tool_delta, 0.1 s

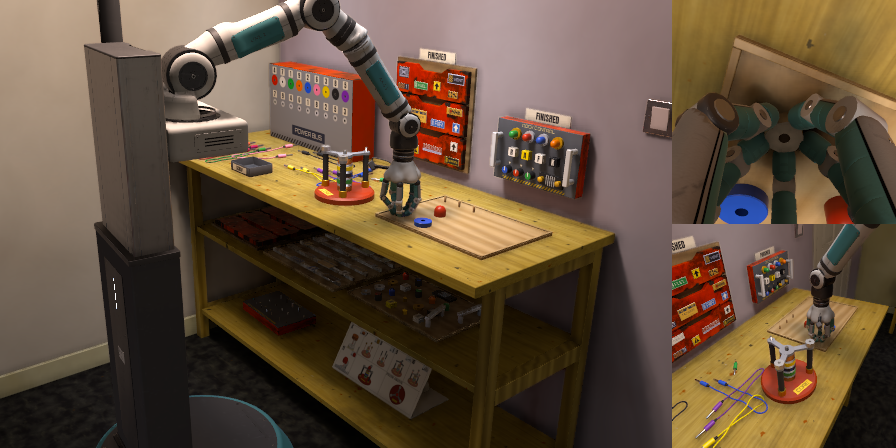R 194 679 1962, 0 100 0, 99 0 11, 23, tips 0 -20 147, 18 -6 147, 11 16 147, -11 16 147, -18 -6 147. Base. Camera 704, 0 35 94, 100 -1 0

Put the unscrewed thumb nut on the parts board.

R500500500500500500504t500498500i502500500m501502500r498501500l498500500 B500500500
